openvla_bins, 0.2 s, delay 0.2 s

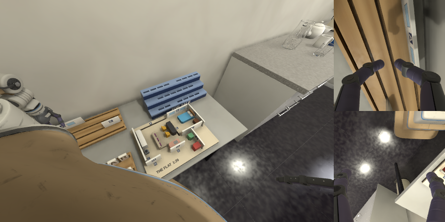R 393 224 306, 0 62 78, -88 -37 30, 126, tips 0 -74 146, 0 74 147. L -583 89 640, 1 61 79, -32 -75 58, 17, tips 0 17 146, 0 -16 146. Base. Head 29 52. Camera 659, 0 -62 -79

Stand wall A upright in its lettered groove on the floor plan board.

128 128 128 128 128 128 255 128 128 128 128 128 128 106 127 133 129 120 120 35 128 128 128 128 128 128 128 128 128 128 128
